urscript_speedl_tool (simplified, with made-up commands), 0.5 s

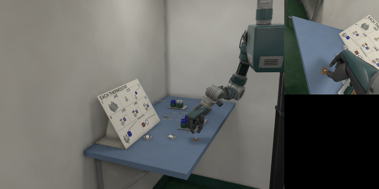R 254 592 1372, -1 100 0, -98 -1 -20, 6, tips 15 32 125, 15 62 126, 7 44 74, -10 40 66, -21 39 59. Base. Camera 642, -1 27 96, 100 5 0

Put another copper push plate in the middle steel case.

speedl(in_tool([0.001, 0.000, 0.005, 0.00, 0.01, -0.01]), a=5)
rq_move(241)
set_thumb([0.000, 0.000, 0.000])
set_index([0.000, 0.000, 0.000])
set_middle([0.000, 0.000, 0.000])
set_ring([0.000, 0.000, 0.000])
set_little([0.000, 0.000, 0.000])
set_base([0.000, 0.000, 0.000])
